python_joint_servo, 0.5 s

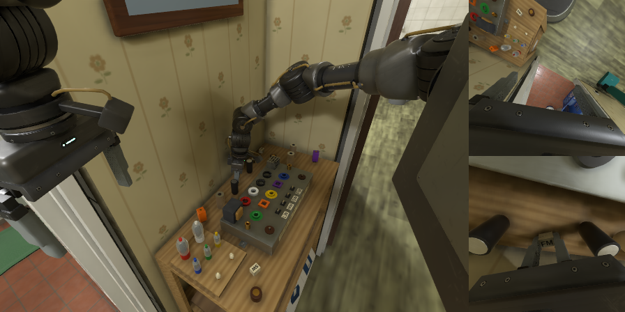R joints 67 48 -107 59 -45 3 97, 544 -514 21, 12 2 -99, -13 99 0, 26. L joints 121 3 -111 78 -78 35 163, 559 62 453, 0 0 -100, 0 100 0, 110. Torso joints 874. Base. Camera 308 203 671, 26 -78 -58, -96 -28 -6
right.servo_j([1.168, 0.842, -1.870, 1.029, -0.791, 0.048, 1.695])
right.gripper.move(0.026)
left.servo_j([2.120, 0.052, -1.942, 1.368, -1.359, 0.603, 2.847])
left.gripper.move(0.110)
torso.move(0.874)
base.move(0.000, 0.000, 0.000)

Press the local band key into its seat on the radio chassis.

right.servo_j([1.309, 1.058, -1.971, 1.406, -0.775, 0.046, 1.194])
right.gripper.move(0.000)
left.servo_j([2.116, 0.053, -1.943, 1.368, -1.357, 0.601, 2.847])
torso.move(0.876)
base.move(0.000, 0.000, -0.001)
